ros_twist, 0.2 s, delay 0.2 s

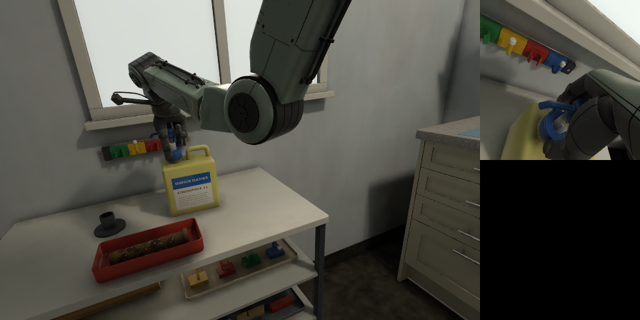R 695 -23 211, 0 0 -100, 72 -69 0, 46, tips 20 23 149, 31 89 150, 8 89 150, -13 50 69. Camera 2 300 414, 71 -62 -33, -68 -73 -8

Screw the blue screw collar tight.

twist: {linear: {x: 0.000, y: 0.000, z: 0.000}, angular: {x: 0.00, y: -0.01, z: -1.01}}
gripper: {position: 0.032}
thumb: {thumb_x: 0.000, thumb_y: 0.000, thumb_z: 0.000}
index: {index_x: 0.000, index_y: 0.000, index_z: 0.000}
middle: {middle_x: 0.000, middle_y: 0.000, middle_z: 0.000}
ring: {ring_x: 0.000, ring_y: 0.005, ring_z: -0.001}
